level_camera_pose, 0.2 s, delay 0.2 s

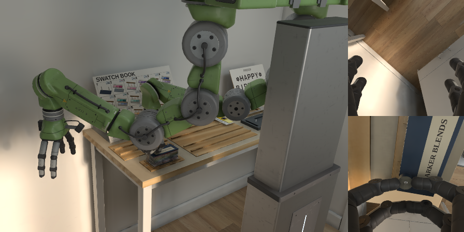R -72 662 1195, -4 100 -5, 75 0 -66, 13, tips 18 -14 130, 18 14 130, -18 5 129, -18 -5 129. L -338 567 946, 0 100 0, -13 0 -99, 126, tips 18 72 147, 18 -72 147, -18 -71 147, -18 71 147. Base. Camera 711, 2 39 92, 100 -4 0
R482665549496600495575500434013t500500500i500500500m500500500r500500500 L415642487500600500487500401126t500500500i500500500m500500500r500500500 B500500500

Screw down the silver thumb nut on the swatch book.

R482666549495600495566500425000t500515490i500477485m500480486r500520486 L415642486500600500487500401126
